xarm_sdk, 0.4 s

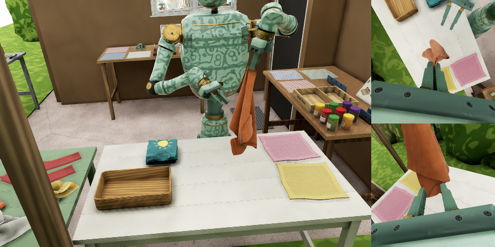R 428 -25 1154, 68 55 -47, 63 -78 0, 32. L 539 78 1361, -8 -26 -96, -77 63 -11, 3. Base. Camera 1668 -267 1736, -88 4 -48, 7 100 -5
right.set_servo_cartesian([428.1, -24.9, 1153.7, 179.8, -61.7, 39.2])
right.set_gripper_position(244)
left.set_servo_cartesian([538.8, 77.7, 1360.6, -173.7, -14.3, -131.1])
left.set_gripper_position(20)
base.move(0.0, 0.0, 0.0)

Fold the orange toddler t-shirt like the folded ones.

right.set_servo_cartesian([426.2, -29.2, 1154.2, 179.8, -61.7, 38.1])
left.set_servo_cartesian([540.5, 76.0, 1360.1, -173.7, -14.3, -126.6])
left.set_gripper_position(0)
base.move(0.0, -0.2, 0.0)
